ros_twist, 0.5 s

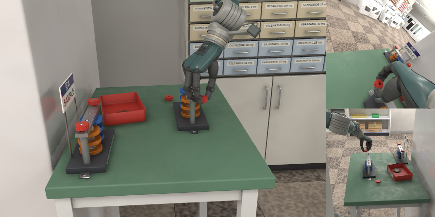R 452 112 118, 0 0 -100, 73 68 0, 21, tips 15 28 124, 24 63 126, 7 65 125, -10 42 57, -22 41 52. Camera 452 920 406, 12 -92 -37, -99 -12 -3

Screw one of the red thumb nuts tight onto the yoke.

twist: {linear: {x: 0.050, y: -0.098, z: 0.029}, angular: {x: -0.01, y: 0.02, z: 0.36}}
gripper: {position: 0.006}
thumb: {thumb_x: 0.000, thumb_y: 0.000, thumb_z: 0.000}
index: {index_x: 0.000, index_y: 0.000, index_z: 0.000}
middle: {middle_x: 0.000, middle_y: 0.000, middle_z: 0.000}
ring: {ring_x: 0.000, ring_y: 0.000, ring_z: 0.000}
little: {little_x: -0.001, little_y: 0.003, little_z: -0.003}
